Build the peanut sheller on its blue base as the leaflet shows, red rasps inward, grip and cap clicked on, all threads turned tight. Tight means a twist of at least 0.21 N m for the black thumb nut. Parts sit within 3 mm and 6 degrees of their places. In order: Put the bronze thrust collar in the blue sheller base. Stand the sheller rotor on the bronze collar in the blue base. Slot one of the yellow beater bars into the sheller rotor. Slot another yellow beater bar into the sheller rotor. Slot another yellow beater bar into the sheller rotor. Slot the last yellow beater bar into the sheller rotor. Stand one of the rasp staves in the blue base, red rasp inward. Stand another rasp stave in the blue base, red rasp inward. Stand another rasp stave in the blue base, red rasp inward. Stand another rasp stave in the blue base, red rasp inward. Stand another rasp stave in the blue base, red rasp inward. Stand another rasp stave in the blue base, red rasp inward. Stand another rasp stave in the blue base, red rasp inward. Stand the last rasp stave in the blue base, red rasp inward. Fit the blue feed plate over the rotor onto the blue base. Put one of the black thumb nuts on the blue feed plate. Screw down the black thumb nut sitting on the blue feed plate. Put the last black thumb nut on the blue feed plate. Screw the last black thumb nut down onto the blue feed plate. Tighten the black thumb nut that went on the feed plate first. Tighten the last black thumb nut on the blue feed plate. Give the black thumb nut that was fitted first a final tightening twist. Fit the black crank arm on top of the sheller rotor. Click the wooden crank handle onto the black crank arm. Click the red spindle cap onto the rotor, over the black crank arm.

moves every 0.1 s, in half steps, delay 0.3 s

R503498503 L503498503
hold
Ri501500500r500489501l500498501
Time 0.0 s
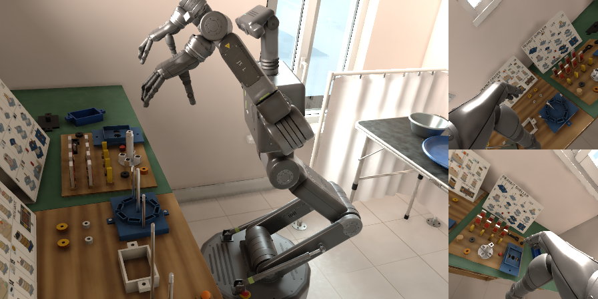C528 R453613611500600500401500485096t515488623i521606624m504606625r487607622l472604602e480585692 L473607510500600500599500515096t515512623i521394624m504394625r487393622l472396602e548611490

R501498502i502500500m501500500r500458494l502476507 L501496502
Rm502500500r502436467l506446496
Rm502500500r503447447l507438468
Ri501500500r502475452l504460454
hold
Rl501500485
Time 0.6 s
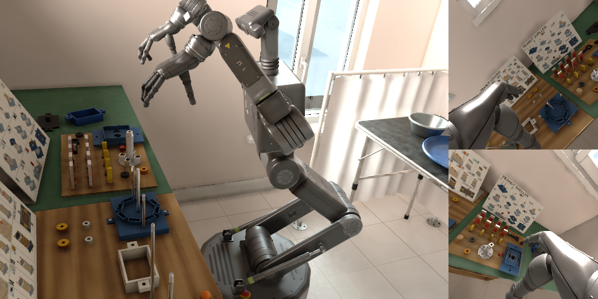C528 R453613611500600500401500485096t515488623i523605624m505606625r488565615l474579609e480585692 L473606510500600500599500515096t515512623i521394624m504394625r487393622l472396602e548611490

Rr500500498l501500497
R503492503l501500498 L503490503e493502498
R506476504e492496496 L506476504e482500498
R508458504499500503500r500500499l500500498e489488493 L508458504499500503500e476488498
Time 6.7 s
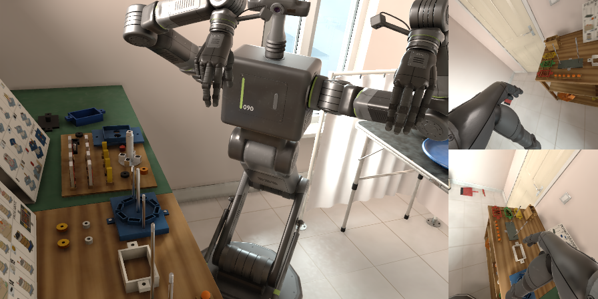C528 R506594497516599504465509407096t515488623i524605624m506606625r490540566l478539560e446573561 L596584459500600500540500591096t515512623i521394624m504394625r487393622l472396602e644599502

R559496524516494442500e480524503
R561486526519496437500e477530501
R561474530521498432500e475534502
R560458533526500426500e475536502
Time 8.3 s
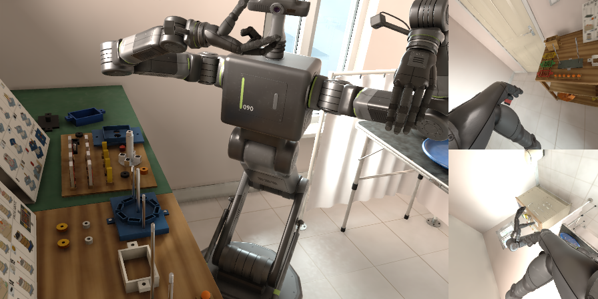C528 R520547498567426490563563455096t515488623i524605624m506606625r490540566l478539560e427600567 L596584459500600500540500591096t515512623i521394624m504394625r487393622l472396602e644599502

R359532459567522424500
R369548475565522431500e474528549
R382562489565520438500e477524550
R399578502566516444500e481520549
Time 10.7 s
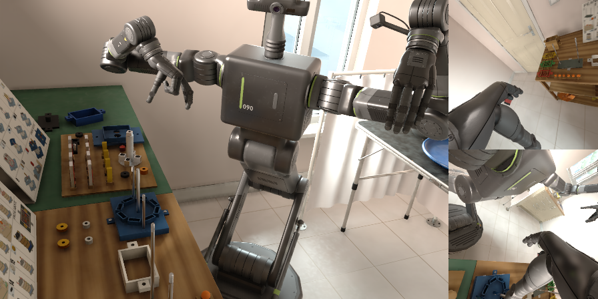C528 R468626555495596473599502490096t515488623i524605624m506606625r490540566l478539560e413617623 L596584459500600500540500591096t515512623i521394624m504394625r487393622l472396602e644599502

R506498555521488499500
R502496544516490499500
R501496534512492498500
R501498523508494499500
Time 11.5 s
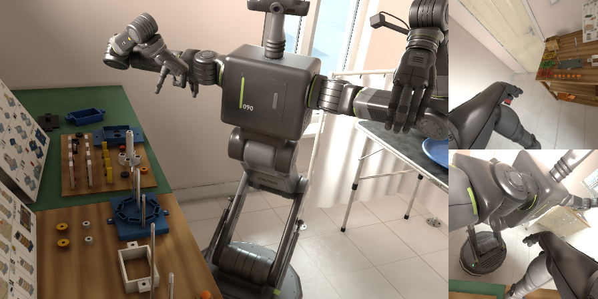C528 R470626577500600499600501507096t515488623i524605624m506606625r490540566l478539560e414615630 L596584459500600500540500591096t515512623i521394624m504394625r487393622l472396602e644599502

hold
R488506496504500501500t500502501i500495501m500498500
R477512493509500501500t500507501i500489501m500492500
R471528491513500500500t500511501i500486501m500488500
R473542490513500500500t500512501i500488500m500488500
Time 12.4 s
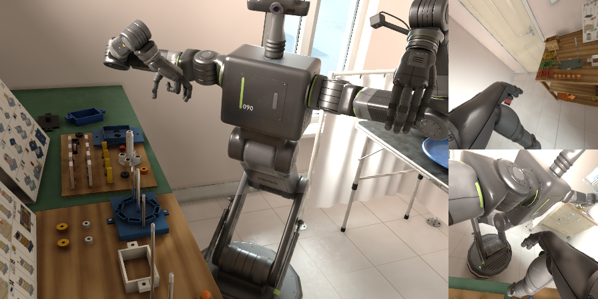C528 R466631576500600508600500507080t515498624i524591626m506595625r490540566l478539560e414616630 L596584459500600500540500591096t515512623i521394624m504394625r487393622l472396602e644599502

R478554493510500503500t500509500i500495500m500495500
R478554493509500501500t500503500i500497500m500495500
R478554493509500501500t500502500
R480554492509500501500t500504499i500497499m500496499l501500499
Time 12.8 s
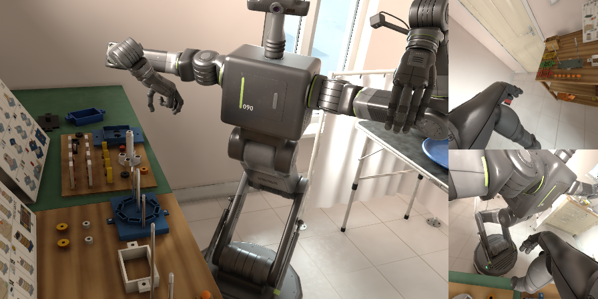C528 R461643575499599515600500507053t515512625i524579626m506581625r490540566l478539560e414618632 L596584459500600500540500591096t515512623i521394624m504394625r487393622l472396602e644599502

R481554494509500501500t500501500i500499500m500499500
R481554494507500502500t500504500i500497500m500498500
R481556494506500500500t500499500i500501500m500500501
R481556494506500500500
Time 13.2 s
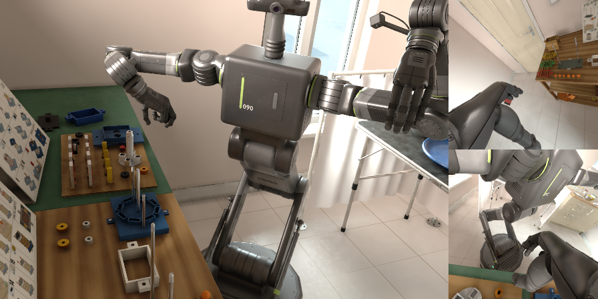C528 R456654574499598522600500507043t515518624i524575625m506576625r490540566l478539560e414620631 L596584459500600500540500591096t515512623i521394624m504394625r487393622l472396602e644599502

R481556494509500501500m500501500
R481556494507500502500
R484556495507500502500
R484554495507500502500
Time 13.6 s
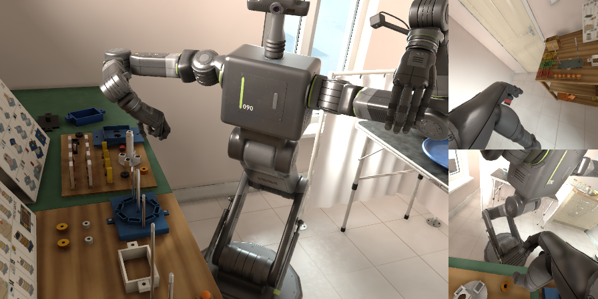C528 R452666573499596527600499507041t515519624i524575625m506575626r490540566l479539559e414624629 L596584459500600500540500591096t515512623i521394624m504394625r487393622l472396602e644599502

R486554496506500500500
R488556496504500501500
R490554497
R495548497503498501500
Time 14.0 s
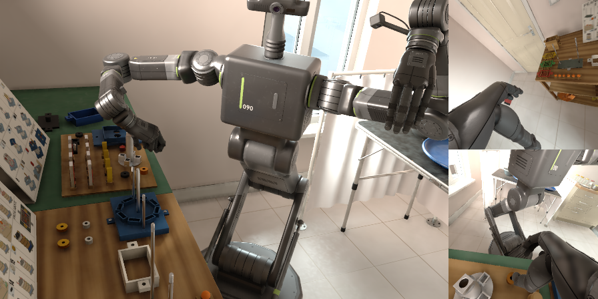C528 R449677572498594533600500507043t515518624i524575625m506576625r490540566l479539559e414628626 L596584459500600500540500591096t515512623i521394624m504394625r487393622l472396602e644599502

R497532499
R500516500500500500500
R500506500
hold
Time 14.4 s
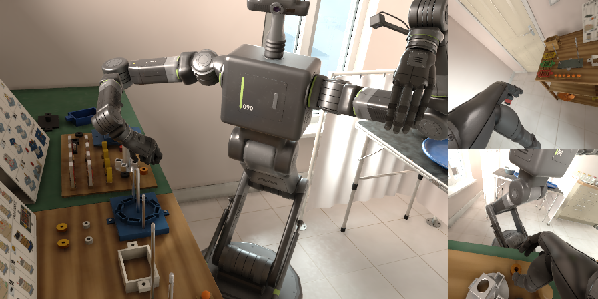C528 R447688571498593535600500507043t515518624i524575625m506576625r490540566l479539559e414632623 L595584459500600500540500591096t515512623i521394624m504394625r487393622l472396602e644599502

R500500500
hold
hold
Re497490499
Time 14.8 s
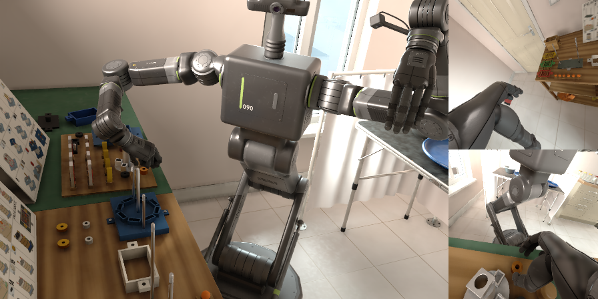C528 R447691571498593536600500507043t515518624i524575625m506576625r490540566l479539559e415633623 L596584459500600500540500591096t515512623i521394624m504394625r487393622l472396602e644599502

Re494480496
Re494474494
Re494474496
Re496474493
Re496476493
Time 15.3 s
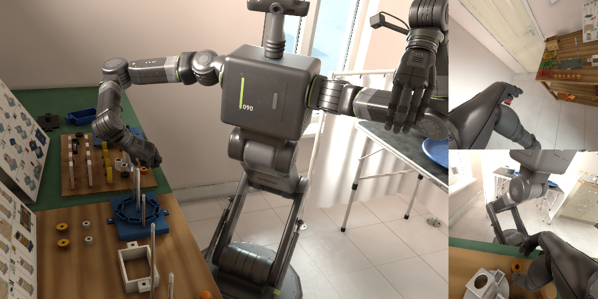C528 R447691571498593535600500507043t515518624i524575625m506576625r490540566l479539559e414632623 L596584459500600500540500591096t515512623i521394624m504394625r487393622l472396602e644599502

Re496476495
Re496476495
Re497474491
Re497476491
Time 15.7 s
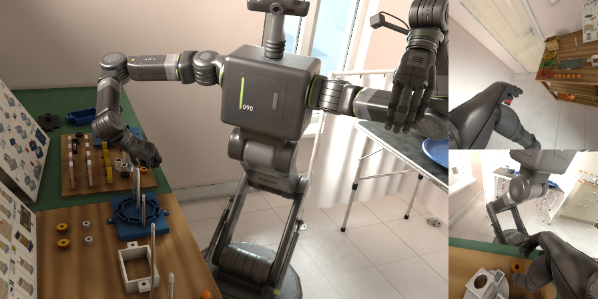C528 R447691571498593536600500507043t515518624i524575625m506576625r490540566l479539559e413626621 L596584459500600500540500591096t515512623i521394624m504394625r487393622l472396602e644599502

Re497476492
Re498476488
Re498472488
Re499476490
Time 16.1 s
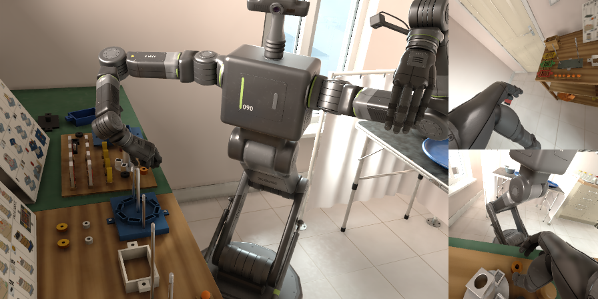C528 R447691571498593536600500507043t515518624i524575625m506576625r490540566l479539559e412621620 L596584459500600500540500591096t515512623i521394624m504394625r487393622l472396602e644599502

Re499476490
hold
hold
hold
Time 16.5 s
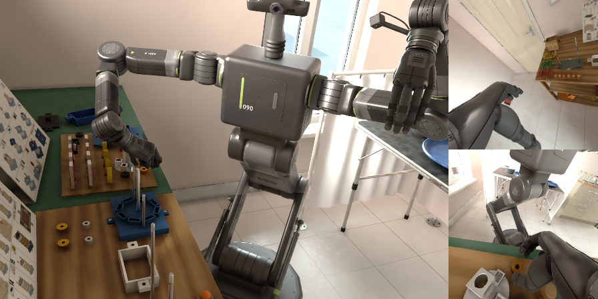C528 R447691571498593536600500507043t515518624i524575625m506576625r490540566l479539559e412616617 L595584459500600500540500591096t515512623i521394624m504394625r487393622l472396602e644599502

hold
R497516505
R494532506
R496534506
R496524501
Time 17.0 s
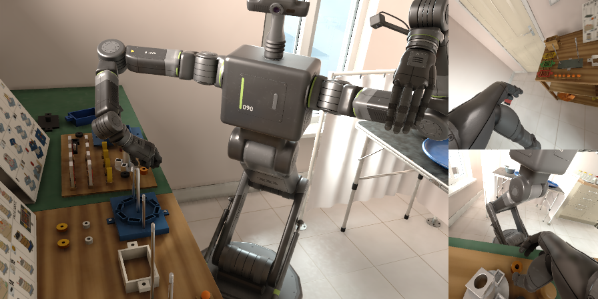C528 R447691571498593535600500507043t515518624i524575625m506576625r490540566l479539559e412615617 L596584459500600500540500591096t515512623i521394624m504394625r487393622l472396602e644599502

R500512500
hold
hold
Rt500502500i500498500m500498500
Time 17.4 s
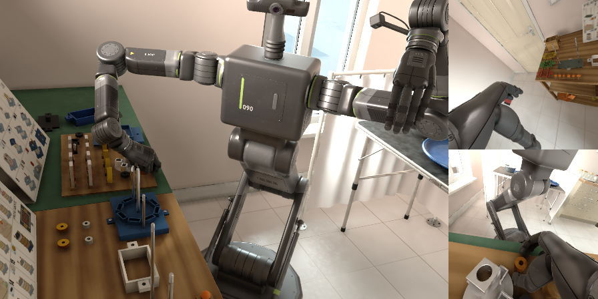C528 R446697572498593536600500507043t515518624i524575625m506576625r490540566l479539559e412616615 L595584459500600500540500591096t515512623i521394624m504394625r487393622l472396602e644599502

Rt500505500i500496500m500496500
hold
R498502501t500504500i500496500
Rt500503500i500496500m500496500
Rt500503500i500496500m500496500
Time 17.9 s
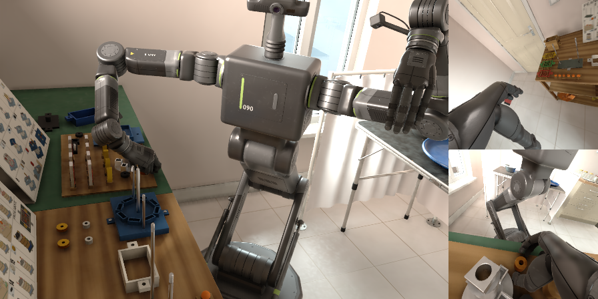C528 R446697572498593535600499507040t515520624i524574625m507574625r490540566l479539559e412616615 L596584459500600500540500591096t515512623i521394624m504394625r487393622l472396602e644599502

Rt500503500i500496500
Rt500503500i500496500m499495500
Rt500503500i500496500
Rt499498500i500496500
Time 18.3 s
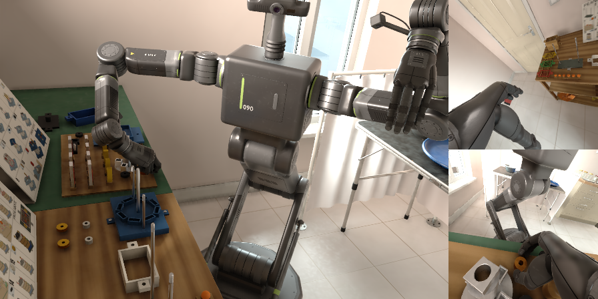C528 R446697572498593535600499507032t515524624i524569625m507574625r490540566l479539559e412616615 L596584459500600500540500591096t515512623i521394624m504394625r487393622l472396602e644599502

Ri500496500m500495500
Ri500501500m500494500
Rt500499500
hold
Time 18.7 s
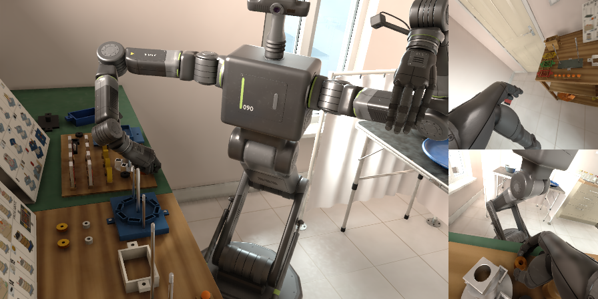C528 R446697572498593535600499507028t515526624i524565625m507573625r490540566l479539559e412616615 L596584459500600500540500591096t515512623i521394624m504394625r487393622l472396602e644599502

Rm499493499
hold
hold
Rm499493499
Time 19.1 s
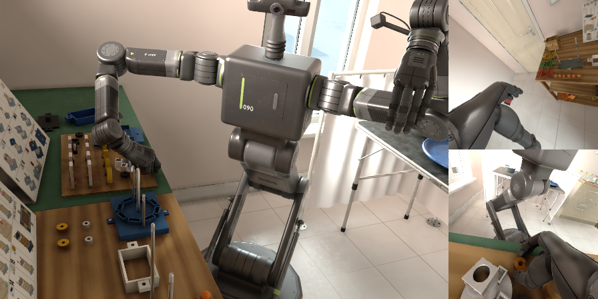C528 R446697572498594535600499507030t515524624i524565625m507572626r490540566l479539559e412616615 L596584459500600500540500591096t515512623i521394624m504394625r487393622l472396602e644599502

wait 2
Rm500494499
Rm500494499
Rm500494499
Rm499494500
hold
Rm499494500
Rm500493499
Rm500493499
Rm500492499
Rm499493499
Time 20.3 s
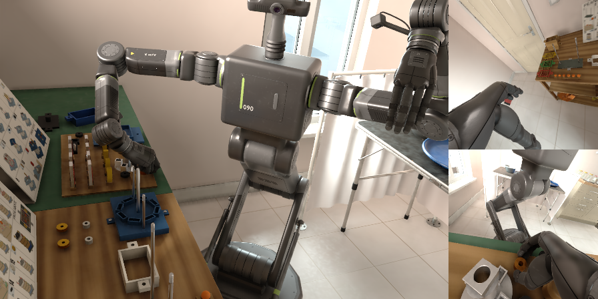C528 R446697572498593535600499507028t515523624i524566625m507567626r490540566l479539559e412616615 L596584459500600500540500591096t515512623i521394624m504394625r487393622l472396602e644599502

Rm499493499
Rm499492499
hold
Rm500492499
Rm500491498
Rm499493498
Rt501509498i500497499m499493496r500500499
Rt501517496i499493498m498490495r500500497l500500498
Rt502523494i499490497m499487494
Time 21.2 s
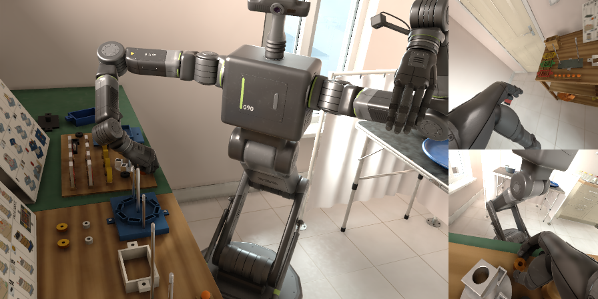C528 R447697572498594535600499507026t515523624i524566625m507562627r490540566l479539559e412616615 L596584459500600500540500591096t515512623i521394624m504394625r487393622l472396602e644599502

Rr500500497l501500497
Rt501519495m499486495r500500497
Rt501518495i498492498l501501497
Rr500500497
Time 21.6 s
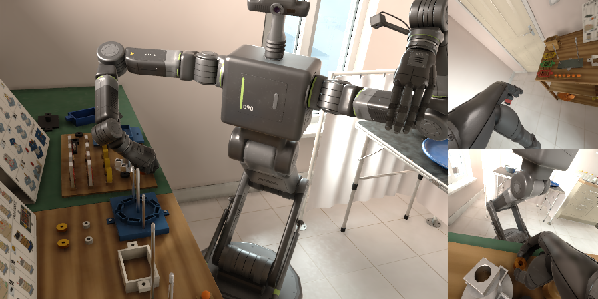C528 R446697572498593535600499507020t515527624i524563624m506562626r490540564l479539558e412616615 L596584459500600500540500591096t515512623i521394624m504394625r487393622l472396602e644599502

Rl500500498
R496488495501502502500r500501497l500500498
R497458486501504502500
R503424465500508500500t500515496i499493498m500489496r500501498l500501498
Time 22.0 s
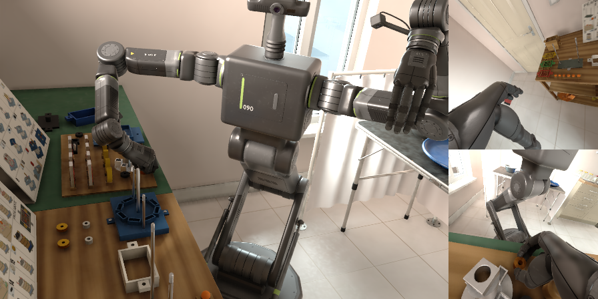C528 R446697572498593535600499507020t516527624i523563625m506561626r490540561l479540555e412616615 L596584459500600500540500591096t515512623i521394624m504394625r487393622l472396602e644599502

R506404437500514500500t499512497i500495498m500491496r500501498e500472481
R508400413500520500500t499515496i500494498m500490496e500464458
R510402399500524500500t500517495i499493498m499489495r500501499l500501499e503464440
R512408392500526500500t500519494i499492497m499488494r500502499e506464430
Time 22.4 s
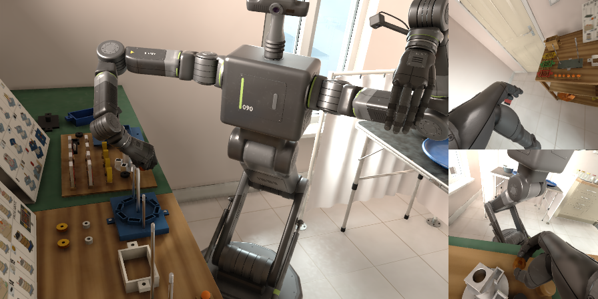C528 R446690569499593535600500504020t516527624i523562625m506560626r490540558l479540553e412615616 L595584459500600500540500591096t515512623i521394624m504394625r487393622l472396602e644599502

R512414391500526500500l500501499
R510418387500526500500
R512422384500526500500r499501500
R512430384500526500500e527468417
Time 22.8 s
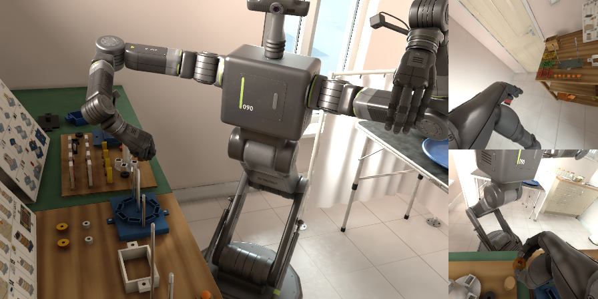C528 R448670549504593535599500489020t515527624i523562625m506560626r490542556l478541551e412608605 L596584459500600500540500591096t515512623i521394624m504394625r487393622l472396602e644599502

R512446391500526500500
R508472413498522501500
R506504443498514501500
R502520474
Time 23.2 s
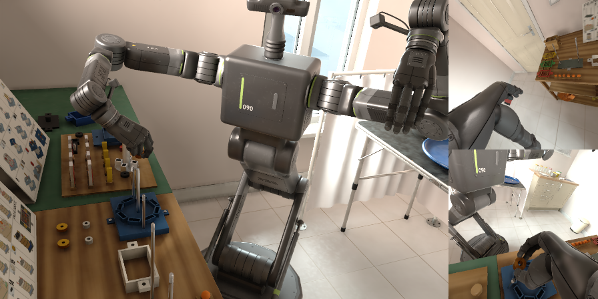C528 R450654526511593535596500471019t514527624i524562624m506560626r490543556l478542551e416602589 L595584459500600500540500591096t515512623i521394624m504394625r487393622l472396602e644599502

R499518492
R498508501497502499500
hold
R499502504
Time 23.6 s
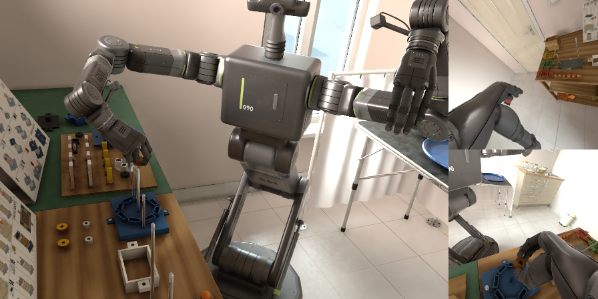C528 R452653512514593533592500461019t514527624i524562624m506560626r490543556l478542551e420601579 L596585459500600500540500591096t515512623i521394624m504394625r487393622l472396602e644599502

R501500502
hold
hold
hold
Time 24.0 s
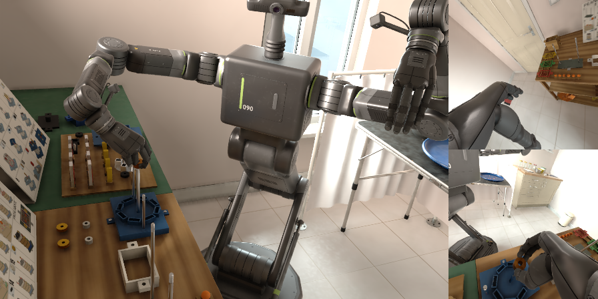C528 R452654512515593532592499460019t514527624i524562624m506560626r490543556l478542551e420602579 L596584459500600500540500591096t515512623i521394624m504394625r487393622l472396602e644599502

hold
R499496504
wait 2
Rm500489495
hold
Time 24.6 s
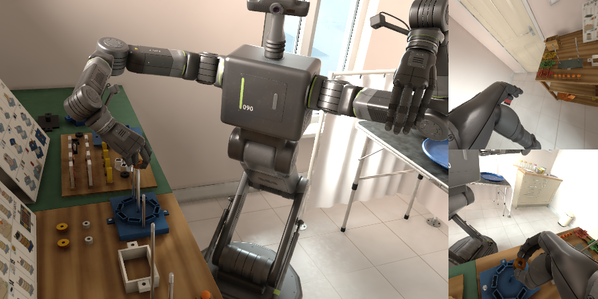C528 R452655512515593532592499460019t514527624i524562624m506560626r490543556l478542551e420602579 L596584459500600500540500591096t515512623i521394624m504394625r487393622l472396602e644599502

hold
R498500501499500498500
R498502501499500496500
R498504501
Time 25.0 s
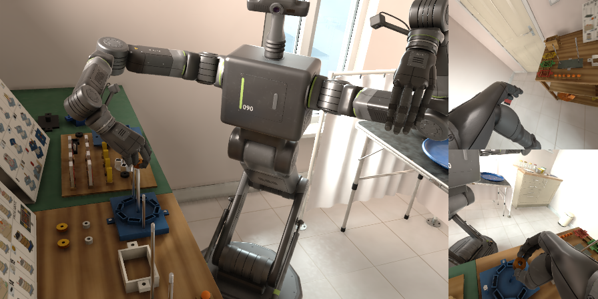C528 R452654512515593532592499460019t514527624i524561624m507560626r490543556l478542551e420602579 L596584459500600500540500591096t515512623i521394624m504394625r487393622l472396602e644599502

R500504500e498516501
R503504501
R501504502
R501502502t502519494
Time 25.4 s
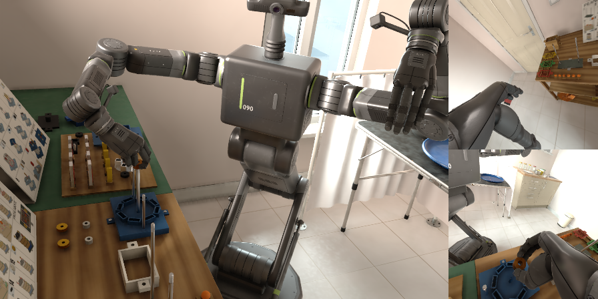C528 R451655511517593532591497460019t514527624i524561624m507560626r490543556l478542551e419603579 L596584459500600500540500591096t515512623i521394624m504394625r487393622l472396602e644599502

R501504502
R501508502
R501510502
R499508503
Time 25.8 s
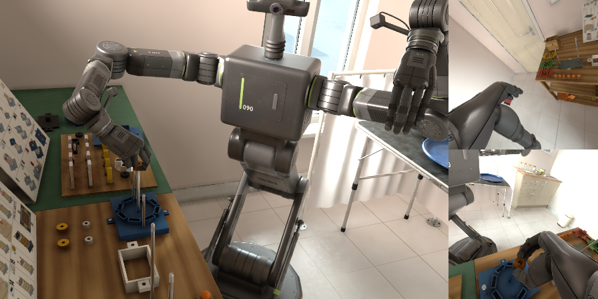C528 R452656511517593532591497460019t514527624i524561624m507560626r490543556l478542551e419605579 L596584459500600500540500591096t515512623i521394624m504394625r487393622l472396602e644599502

hold
hold
hold
R501522504
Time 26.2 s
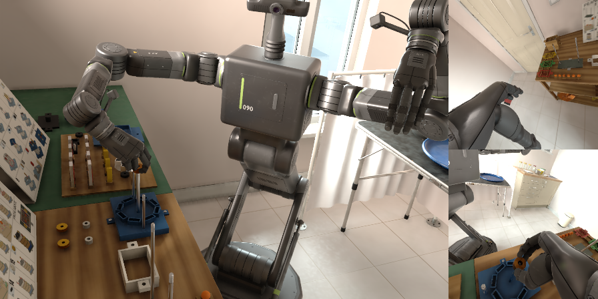C528 R452658511517593532592497460019t514527624i524562624m507560626r490543556l478542551e419606579 L595584459500600500540500591096t515512623i521394624m504394625r487393622l472396602e644599502

R501548502
R499566503
R499568503e502526493
R501570502e503526490
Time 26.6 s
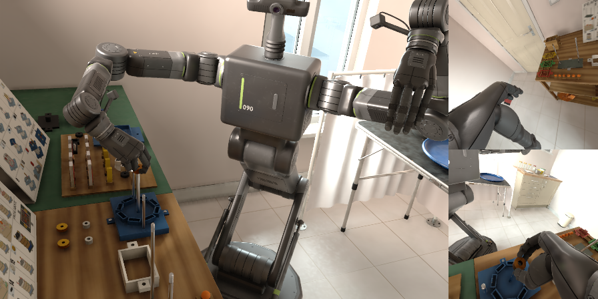C528 R452660511517593532591497460019t514527624i524562624m507560626r490543556l478542551e419607579 L596584459500600500540500591096t515512623i521394624m504394625r487393622l472396602e644599502

R501570502e504528488
R501570504t503519494i498492497e504534488
R499568503e506532487
R499564503
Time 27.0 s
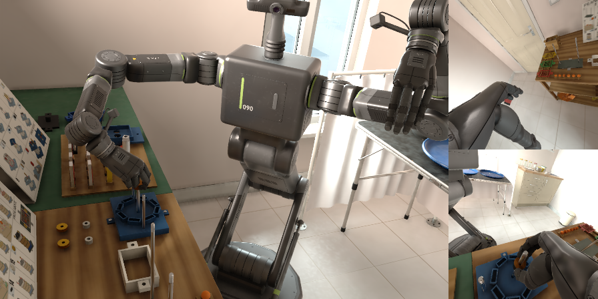C528 R452674511517593532591497460019t514527624i524561624m507560626r490543556l478542551e419612577 L595584459500600500540500591096t515512623i521394624m504394625r487393622l472396602e644599502

R499556503
R501538504
R501522502
Rt502517495i499492498m499491496
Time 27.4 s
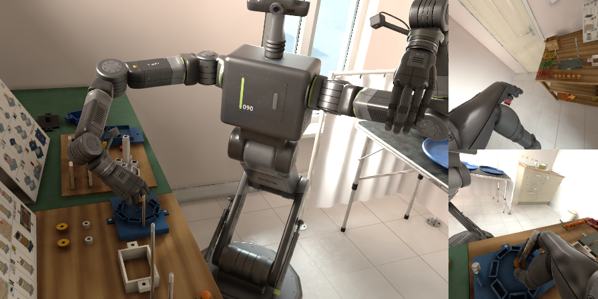C528 R452688511517593532591497460019t515527624i523562624m507560626r490543556l478542551e420619575 L596584459500600500540500591096t515512623i521394624m504394625r487393622l472396602e644599502

Rt501515496i499493498
Rt501513497i499495498m499493497
Ri499494498
hold
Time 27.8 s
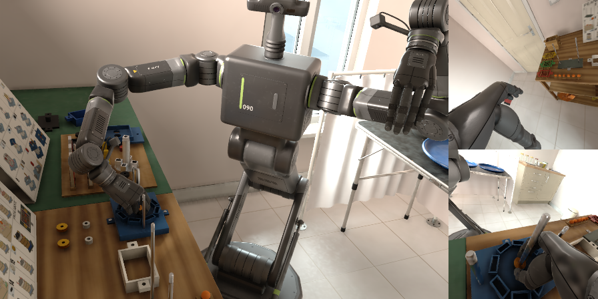C528 R452694511517593532591497460019t515527624i523562624m507560626r490543556l478542551e421622574 L596584459500600500540500591096t515512623i521394624m504394625r487393622l472396602e644599502

Rt501507499i499497500m500496499
Rt500501500i500500501m501500500
Rt500499500i500501500m500501500
Rt500499500i500502500m500502500
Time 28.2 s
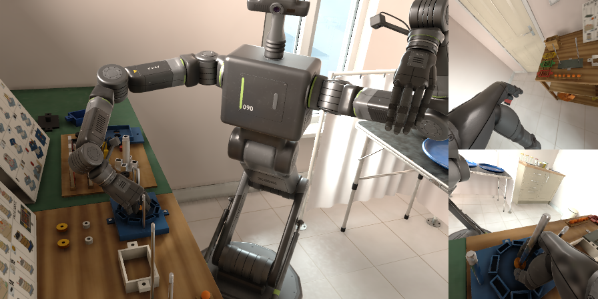C528 R452694511517593532591497460020t515526624i523562624m506560626r490543556l478542551e421622574 L596584459500600500540500591096t515512623i521394624m504394625r487393622l472396602e644599502

R499500504t500498499i500502499m500502499
Rt500498500i500503500m500503500
Rt500495500i500506500m500510499r500498503l500499503
Rt500497500m499512499r500499503
